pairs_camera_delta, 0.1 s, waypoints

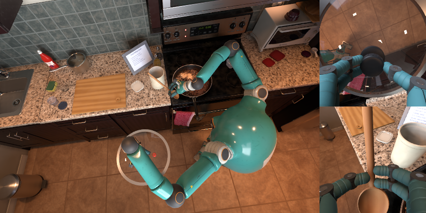R 65 -114 1084, -67 9 74, 30 -87 38, 5, tips 0 -13 129, 12 9 130, -12 9 130. L -105 262 864, 9 43 90, -95 -25 21, 33, tips 0 26 145, 12 -24 146, -12 -24 146. Base. Camera 1124, -8 -43 -90

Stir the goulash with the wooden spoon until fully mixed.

R: position x=+1 y=-1 z=+1 grip=-5 thumb thumb_x=+0 thumb_y=+17 thumb_z=-12 index index_x=+0 index_y=-15 index_z=-9 middle middle_x=+0 middle_y=-14 middle_z=-9 | L: position x=+0 y=-3 z=-2 rotation rx=+0.0 ry=-0.1 rz=+0.0 grip=-14 thumb thumb_x=+0 thumb_y=-29 thumb_z=-12 index index_x=+0 index_y=+24 index_z=-9 middle middle_x=+0 middle_y=+25 middle_z=-11 | base forward=-4 left=+1 turn_left=-10.3
